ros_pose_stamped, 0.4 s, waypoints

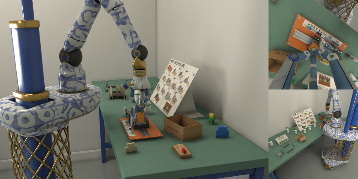R 196 -333 120, 0 0 -100, 58 82 0, 6, tips 0 -10 147, 10 5 147, -10 6 147. Base. Camera -753 -1193 516, 71 67 -24, 68 -73 -2
pose: {position: {x: 0.1957, y: -0.3330, z: 0.1203}, orientation: {x: -0.302, y: -0.953, z: 0.000, w: 0.001}}
gripper: {position: 0.0057}
thumb: {thumb_x: 0.0000, thumb_y: -0.0097, thumb_z: 0.1466}
index: {index_x: 0.0096, index_y: 0.0055, index_z: 0.1470}
middle: {middle_x: -0.0102, middle_y: 0.0061, middle_z: 0.1470}
base: {forward: 0.0000, left: 0.0000, turn_left: 0.000}

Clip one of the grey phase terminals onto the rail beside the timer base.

pose: {position: {x: 0.1958, y: -0.3331, z: 0.1398}, orientation: {x: -0.302, y: -0.953, z: 0.000, w: 0.001}}
gripper: {position: 0.0274}
thumb: {thumb_x: 0.0000, thumb_y: -0.0241, thumb_z: 0.1466}
index: {index_x: 0.0208, index_y: 0.0121, index_z: 0.1466}
middle: {middle_x: -0.0211, middle_y: 0.0122, middle_z: 0.1464}
